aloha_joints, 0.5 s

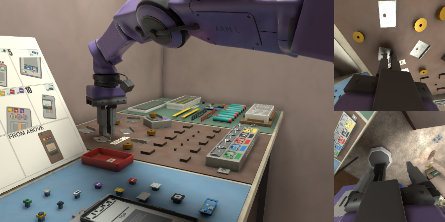R joints 151 68 69 122 1 -139 109, 338 -257 308, 0 0 -100, 0 -100 0, 94. L joints 100 20 42 36 -21 -88 35, 677 314 25, 0 0 -100, 7 -100 0, 13. Torso joints 687. Base. Camera -70 591 252, 83 -52 -21, -52 -85 3
[1.748, 0.347, 0.728, 0.634, -0.370, -1.528, 0.617, 0.13, 2.632, 1.180, 1.206, 2.126, 0.025, -2.426, 1.911, 1.00, 0.687, 0.000, 0.000, 0.000]

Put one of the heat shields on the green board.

[1.726, 0.335, 0.725, 0.617, -0.372, -1.517, 0.606, 0.13, 2.631, 1.180, 1.205, 2.126, 0.025, -2.426, 1.910, 1.00, 0.687, 0.000, 0.000, 0.000]
